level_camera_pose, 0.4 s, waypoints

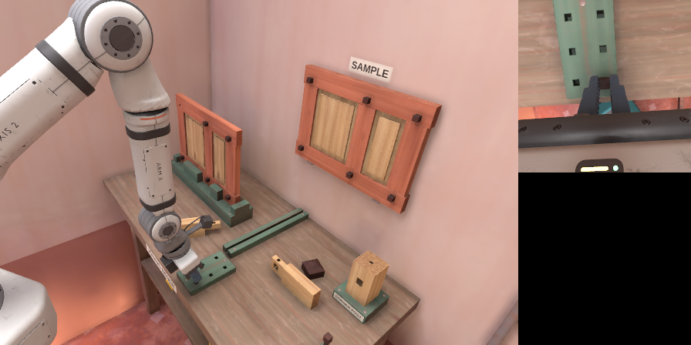R -130 673 586, 24 95 20, 62 0 -78, 13. Base. Camera 1503, 3 52 85, 100 -5 0
R468668396524595520562500422013 B500500500

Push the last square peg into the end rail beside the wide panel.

R452650422543582537564501423000
